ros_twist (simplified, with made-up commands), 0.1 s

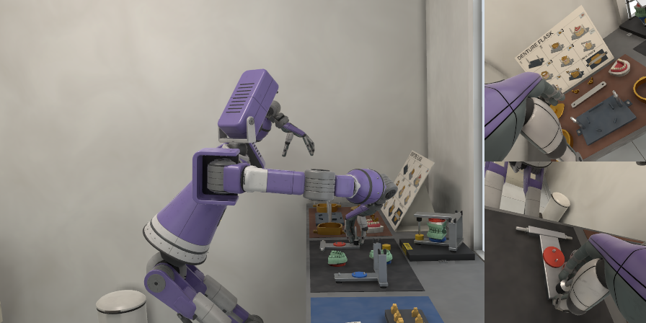R 516 -21 28, 0 0 -100, -78 63 0, 23, tips 15 28 125, 21 66 125, 4 66 125, -13 67 122. L 320 419 292, 0 0 -100, -100 0 0, 96, tips 15 12 123, 21 -106 124, 4 -106 125, -13 -107 122. Base. Camera 344 -1876 558, -11 99 -12, 99 11 -6

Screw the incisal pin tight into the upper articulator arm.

right_twist: {linear: {x: -0.004, y: 0.010, z: 0.000}, angular: {x: 0.00, y: 0.00, z: 0.00}}
right_gripper: {position: 0.018}
right_thumb: {thumb_x: -0.001, thumb_y: 0.030, thumb_z: 0.000}
right_index: {index_x: 0.000, index_y: -0.029, index_z: 0.000}
right_middle: {middle_x: 0.000, middle_y: -0.025, middle_z: 0.000}
right_ring: {ring_x: 0.000, ring_y: -0.030, ring_z: 0.000}
left_twist: {linear: {x: 0.000, y: 0.000, z: 0.000}, angular: {x: 0.00, y: 0.00, z: 0.00}}
left_gripper: {position: 0.096}
left_thumb: {thumb_x: 0.000, thumb_y: 0.000, thumb_z: 0.000}
left_index: {index_x: 0.000, index_y: 0.000, index_z: 0.000}
left_middle: {middle_x: 0.000, middle_y: 0.000, middle_z: 0.000}
left_ring: {ring_x: 0.000, ring_y: 0.000, ring_z: 0.000}
cmd_vel: {linear: {x: 0.000, y: 0.000}, angular: {z: 0.00}}
